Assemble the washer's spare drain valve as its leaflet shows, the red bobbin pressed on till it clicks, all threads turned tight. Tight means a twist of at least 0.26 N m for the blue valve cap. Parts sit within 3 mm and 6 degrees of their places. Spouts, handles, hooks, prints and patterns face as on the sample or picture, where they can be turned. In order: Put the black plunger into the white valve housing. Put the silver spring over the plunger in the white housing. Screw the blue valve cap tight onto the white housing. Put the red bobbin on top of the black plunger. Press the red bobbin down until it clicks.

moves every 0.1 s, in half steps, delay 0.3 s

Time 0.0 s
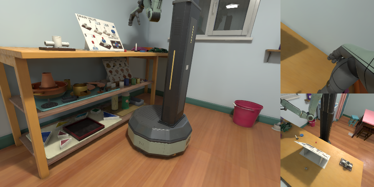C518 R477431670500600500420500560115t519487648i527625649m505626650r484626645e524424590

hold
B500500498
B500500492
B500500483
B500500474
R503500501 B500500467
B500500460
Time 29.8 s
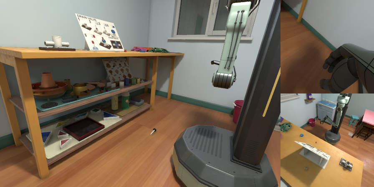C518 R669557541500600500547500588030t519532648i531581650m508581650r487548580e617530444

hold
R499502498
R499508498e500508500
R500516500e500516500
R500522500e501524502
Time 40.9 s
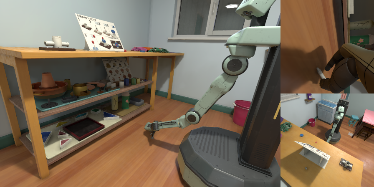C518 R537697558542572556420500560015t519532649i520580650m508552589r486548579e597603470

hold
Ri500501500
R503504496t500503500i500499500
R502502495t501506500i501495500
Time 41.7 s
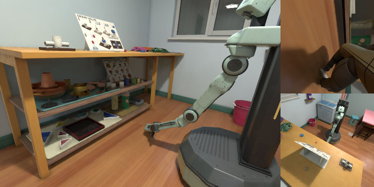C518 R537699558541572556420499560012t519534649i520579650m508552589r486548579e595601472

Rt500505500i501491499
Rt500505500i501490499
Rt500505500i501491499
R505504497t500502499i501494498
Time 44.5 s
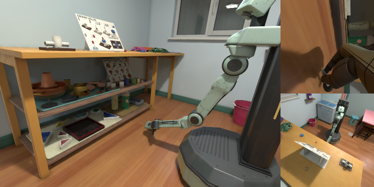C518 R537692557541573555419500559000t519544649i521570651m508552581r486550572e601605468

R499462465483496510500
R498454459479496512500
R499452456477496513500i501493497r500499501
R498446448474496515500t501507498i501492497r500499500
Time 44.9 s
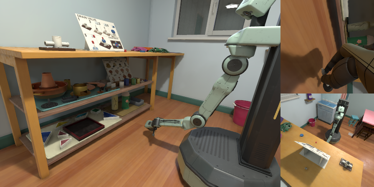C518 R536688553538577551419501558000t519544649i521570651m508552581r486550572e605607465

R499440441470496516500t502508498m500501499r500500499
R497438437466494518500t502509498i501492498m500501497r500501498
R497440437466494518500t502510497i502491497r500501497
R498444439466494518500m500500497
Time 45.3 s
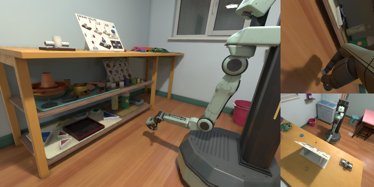C518 R535677542527589537417502555000t519544649i521569651m508553581r486549572e615610458

R500448438466496518500t501509497m500500497r500501498
R498448439466496518500r500501498
R497452437466494518500
R498454439466494516500
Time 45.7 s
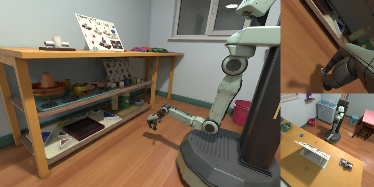C518 R534666529513597518414502551000t520544649i522569651m508554578r486550569e623611454

R500458438466496516500
R498462439466496518500
R498464439466494518500
R498466439466494518500
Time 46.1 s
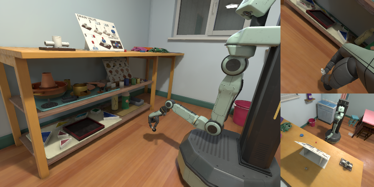C518 R533655514499600495411502546000t520544649i522569651m508554576r486551567e626611451

R498470439466496516500
R498474439464494517500
R498476439465494519500t503509498i501491498
R497482437466494518500
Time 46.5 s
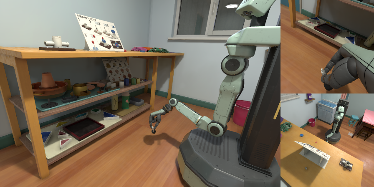C518 R532646499486595471409499542000t520544649i522569651m508554576r486551567e630611448

R495484438468494517500
R498490444470496516500
R498494453472496515500
R496498464479496512500
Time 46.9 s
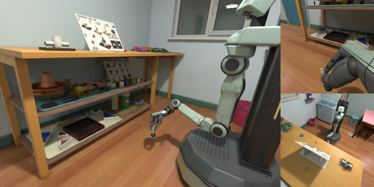C518 R530640483475580446408496538000t521544649i522569651m508554576r486551567e633611445

R500500476487498506500
R501500488493500503500t501508497i500492497
Rt501506498i500494498m500500502r500500502
Rt501505498i501495498m500500503r500499503
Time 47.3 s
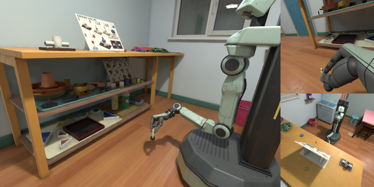C518 R529638472469567432407494536000t521544649i522569651m508554576r486551567e636611442

Rt501506498m500499504r500499504
Rm500499504r500499503
R500496500
R499490498e500490500
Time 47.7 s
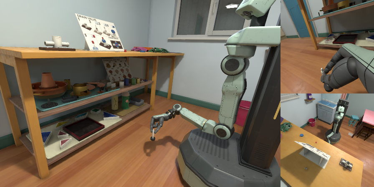C518 R530638472468565431407493536000t520543649i522569651m508553578r486551570e637611441

R500484500e500480500
R500478500e498474501
R500470500e498470501
R500464500e498464501
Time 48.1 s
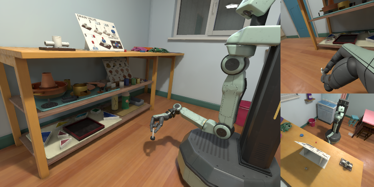C518 R529637471468565431407493536000t521544649i522570651m508552582r486550572e637610441

R500460500e498460501
R500454500e498458501
R500448500e498458501
R500450500e498458501
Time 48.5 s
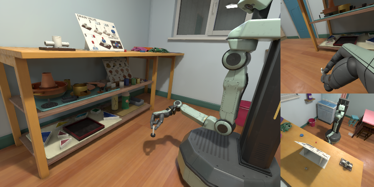C518 R530629471468565431407493536000t521544649i522570651m508552582r486550572e636604441

R500456500e498458501
R500458500e498458501
R500460500e500458500
R500460500e500458500
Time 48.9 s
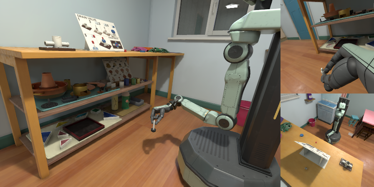C518 R529618471468565431407493536000t521544649i522570651m508552582r486550572e636594442

R500460500e500458500
R500458500e500458500
R500456500e500458500
R500458500e500458500
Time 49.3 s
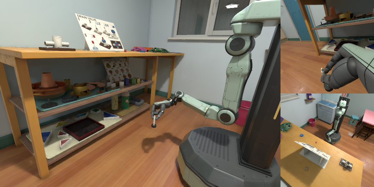C518 R529610472468565431407493536000t521544649i522570651m508552582r486550572e636585442

R500458500e500458500
R500460500e500458500
R500456500e500458500
R500458500e500458500
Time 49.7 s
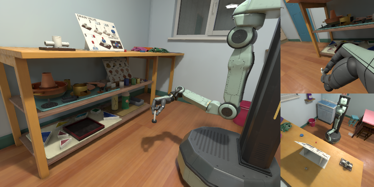C518 R529600472468565431407493536000t521544649i522570651m508552582r486550572e636576442

R500460500e500458500
R500458500e500458500
R500458500e500458500
R500456500e500458500
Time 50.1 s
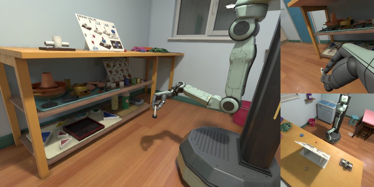C518 R529591472468565431407493536000t521544649i522570651m508552582r486550572e636566442

R500458500e500458500
R500460500e500458500
R500460500e500458500
R500456500e500458500
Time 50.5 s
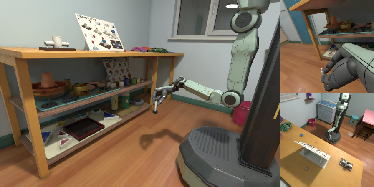C518 R529581472468565431407493536000t521544649i522570651m508552582r486550572e636557442

R500458500e500458500
R500458500e500458500
R500458500e500458500
R500458500e500458500
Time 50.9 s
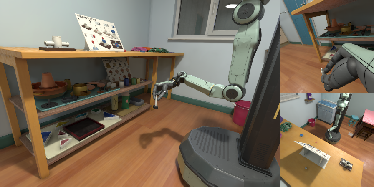C518 R529572472468565431407493536000t521544649i522570651m508552582r486550572e636548442

R500458500e500458500
R500458500e500458500
R500460500e500458500
R500456500e500458500
